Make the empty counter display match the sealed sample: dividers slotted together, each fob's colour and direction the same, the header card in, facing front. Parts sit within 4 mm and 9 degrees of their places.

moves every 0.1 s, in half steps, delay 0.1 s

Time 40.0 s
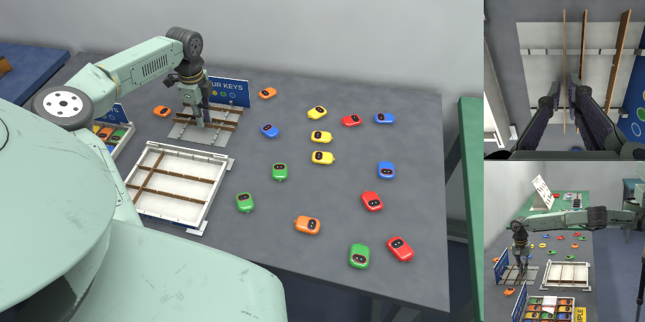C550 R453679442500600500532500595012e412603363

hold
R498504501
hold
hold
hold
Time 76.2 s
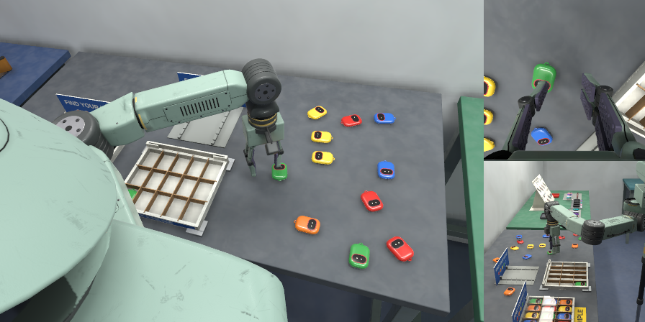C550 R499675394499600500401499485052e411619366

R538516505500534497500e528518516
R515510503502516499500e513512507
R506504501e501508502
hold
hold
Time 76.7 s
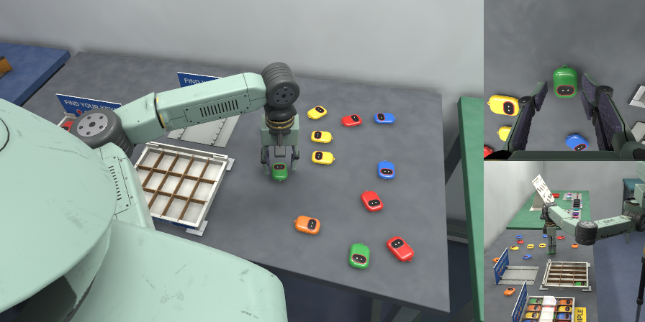C550 R506678395500600500400500507052e419623370

hold
hold
R498508501500498500500
R498514501500496500500
R498516501
R498512501500498500482
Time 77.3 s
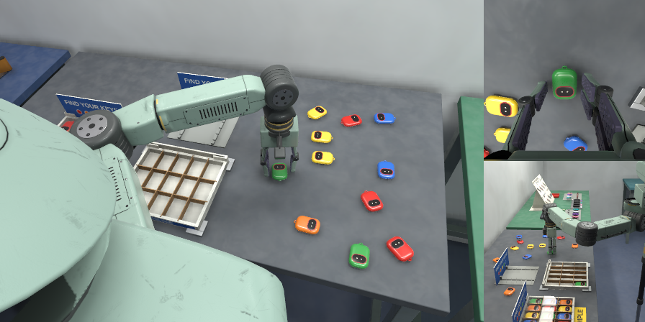C550 R506680395500600500400500505052e419623370

R500508500
R500506500
hold
R500498500
R500490500
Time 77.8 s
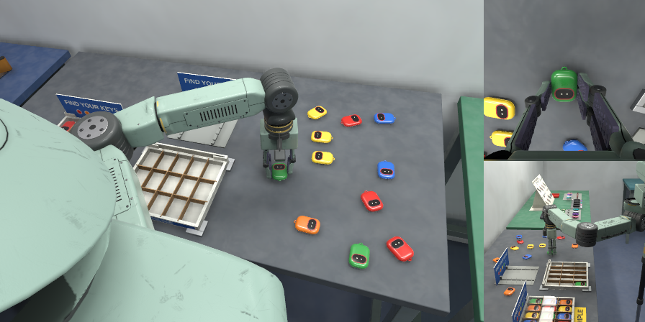C550 R506681395500600500400500505039e419624370

R501482502500500500494
R500474500
R500474500
R500482500
hold
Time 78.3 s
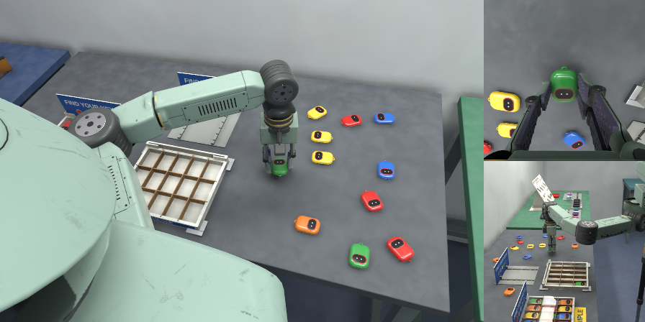C550 R506676395500600500400500505039e419622370

hold
hold
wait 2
R490500498500488500500
R478498498500474500500
R456494497500450500500
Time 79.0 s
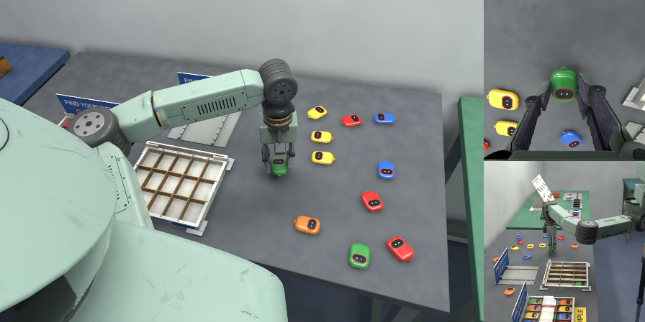C550 R504676395500600500400500499039e419621370

R439492495500430500500
R427492492500414500500
R421492492497408500500
R418492491497404500500
R418492491498404501500
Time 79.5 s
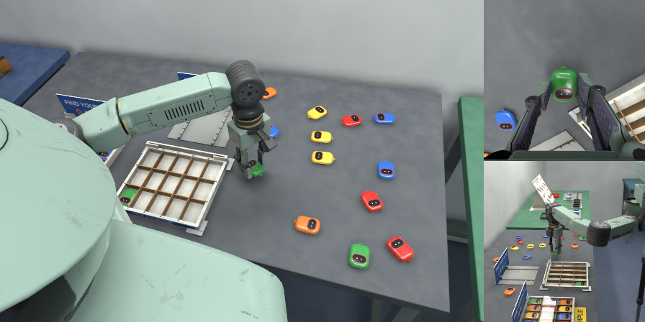C550 R487674393500600500425500434039e405619362

R421492492498408501500
R418492491500406500500e448492445
R420494493500406500500
R418494491498404501500
R421496492498406501500
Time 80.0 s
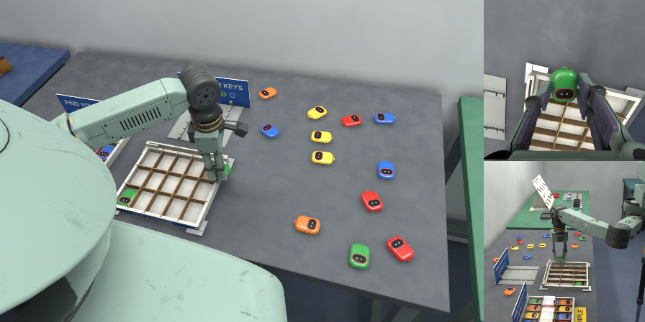C550 R466672391501600500501500400039e389616346

R421498492498406501500
R418500491500406500500
R418500491501406502500
R424502492500410503500
R435506493498422501500
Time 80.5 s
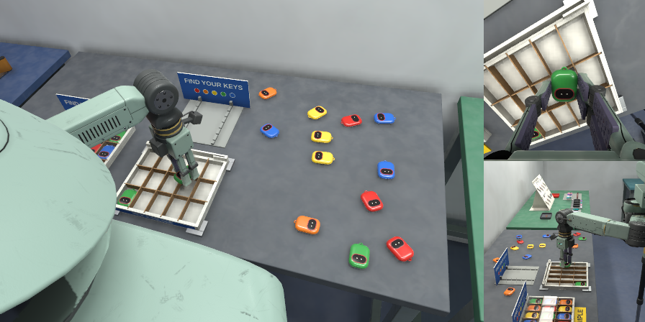C550 R445671389500600500576500436039e378612329

R452516495500444500500
R472524497500466500500
R487526497500484500500
R496520501
R500510500
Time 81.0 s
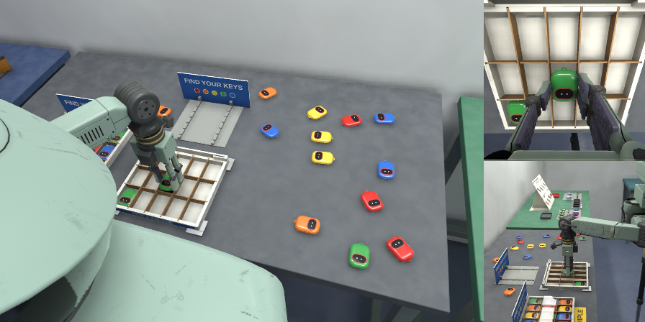C550 R436676388500600500595500468039e375612321

R500502500500500500500
R500500500
hold
R500500500500500500515
R500500500500500500508
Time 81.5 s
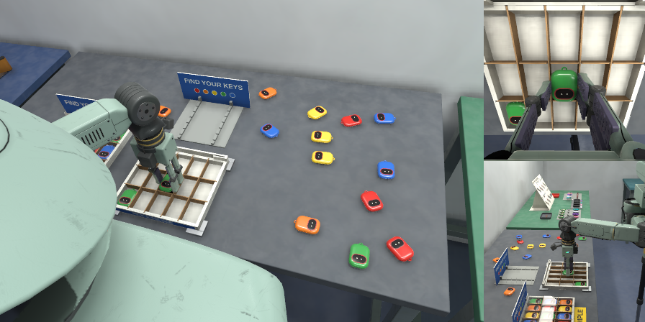C550 R435677388500600500595500468039e374613321

hold
hold
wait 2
R500490503500498500505e500504503
R499478508500496500500
R494464528500486500500
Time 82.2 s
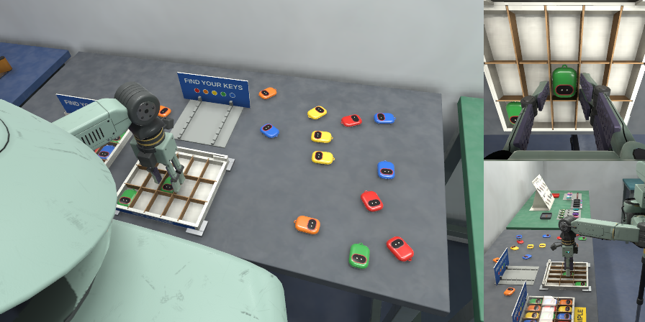C550 R435676388500600500595500469047e374613321

R489456550500474500500
R485464577500460500500
R481480595500450500500
R477494606500446500500
R476500604501448502500
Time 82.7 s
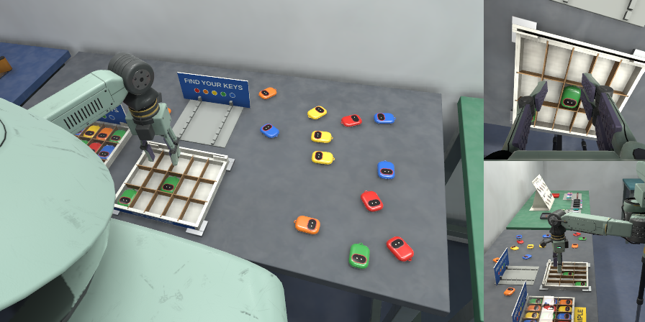C550 R432668403501600500600499496052e379609330

R476500607501446502500
R477502608501446502500
R477502608501444502500
R477506606504446502500
R476516607504446502500
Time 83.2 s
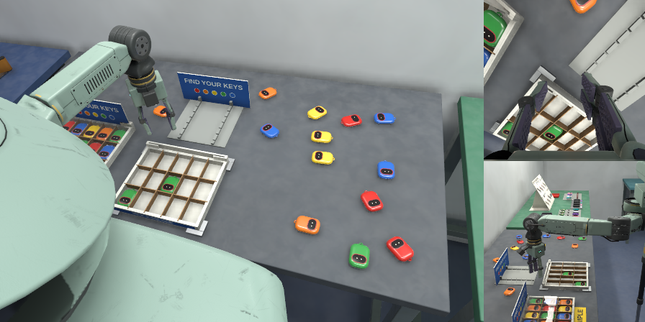C550 R426668431501600498590500543052e392609348

R478528603503448503500
R478536597501450502500
R481540588501454502500
R485534564504466502500
R491522540503480503500
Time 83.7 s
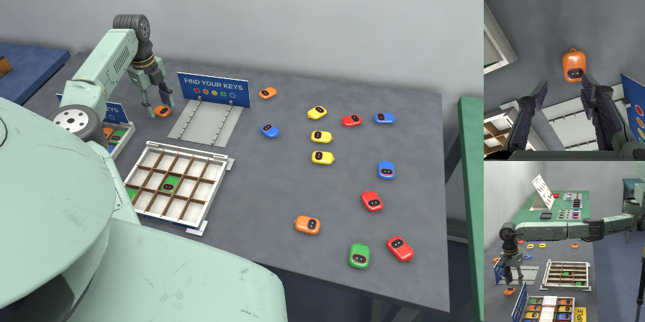C550 R421675457501600498561500579052e415617367

R494512521503490503500
hold
hold
hold
R500506500501502502500
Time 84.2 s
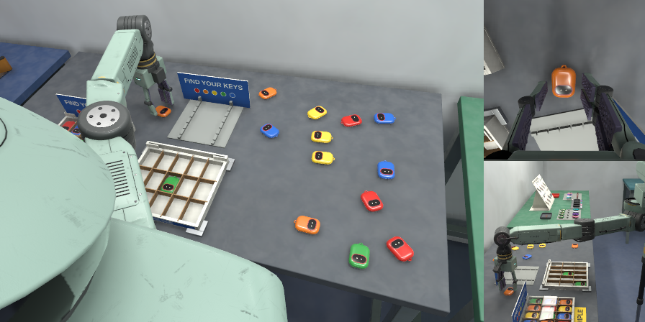C550 R420678462500600500553500585052e423619372

R499514498
R499516498500502500500
R499514498500502500482
hold
R500506500
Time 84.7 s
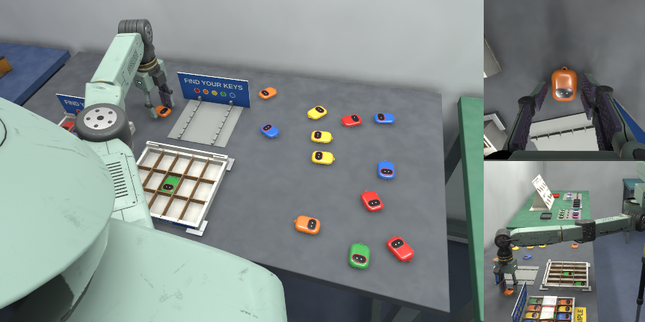C550 R419680462500600500554500584052e421620371

hold
R500500500
R500492500
R500482500500500500494
R500474500
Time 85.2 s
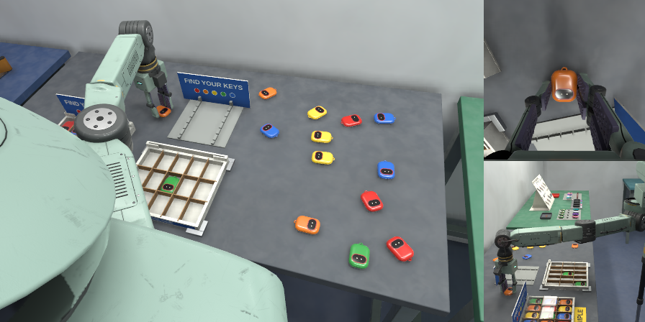C550 R419681462499600500555500584039e421620371

R500474500
R501482502
hold
hold
hold
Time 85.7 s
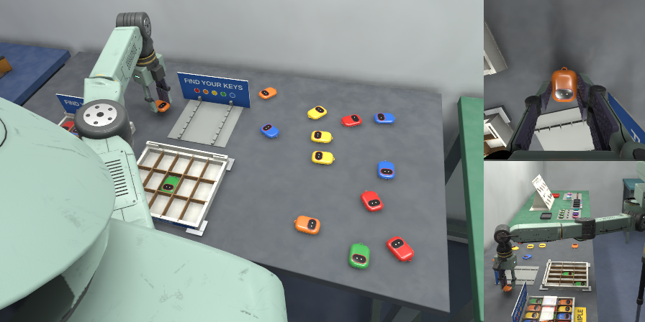C550 R420676462499600500555500584039e422618371

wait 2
R506498488500506500500
R513494474500514500500
R522486451502530499500
R536480430499542498500
R543476414499552498500
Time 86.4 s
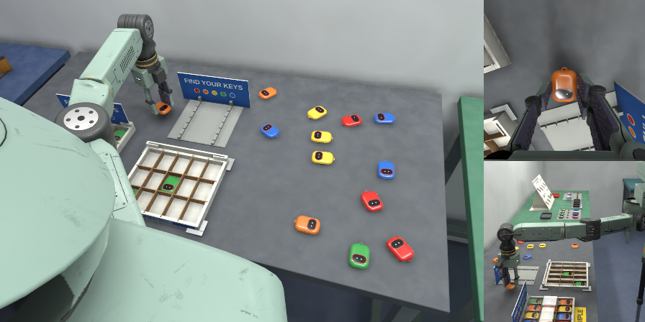C550 R422674457499600501564500577039e412616366

R547476405496556498500
R547478403496556498500
R549478404496556498500
R550480403499558498500
R550486403497558500500e463496458
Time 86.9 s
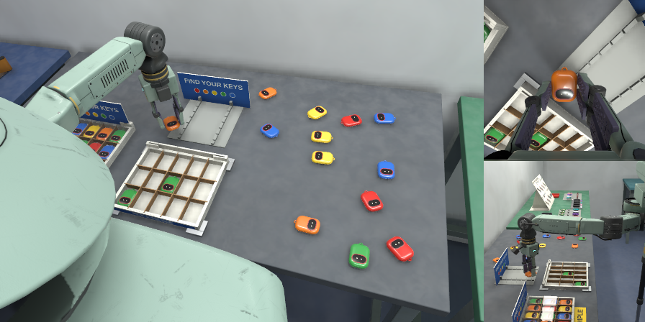C550 R434669432499600501593500538039e395608350

R552494402497560500500
R550502406496558498500
R545516412496554498500
R539528425497546500500
R529538446499534498500
